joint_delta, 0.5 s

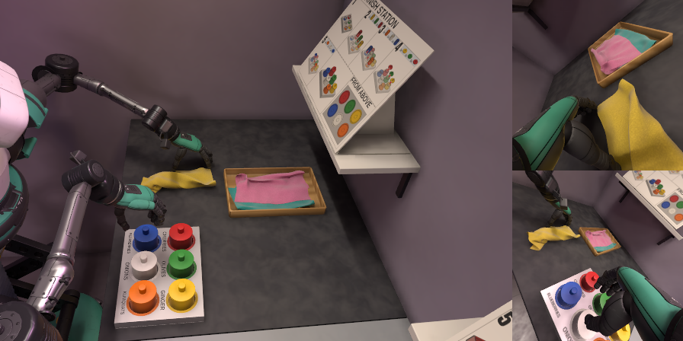R joints 113 46 -85 135 -110 75 -117, 413 -17 936, 0 0 -100, 86 51 0, 50, tips 15 15 124, 21 79 126, 4 79 125, -13 80 122, -28 82 109. L joints 77 83 -76 116 51 -55 55, 534 360 793, 2 1 -100, -99 -17 -2, 96, tips 21 14 122, 21 -106 124, 4 -106 125, -13 -107 122, -28 -104 103. Torso joints 158. Base. Camera 545 -733 1694, 14 76 -64, 99 -11 10

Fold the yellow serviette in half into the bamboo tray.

R501497500497500501500501t500500500i500500500m500499500r500500500l500500500 L492517497492503525483500t487493500m500500500r500500500l500499500 B500500500
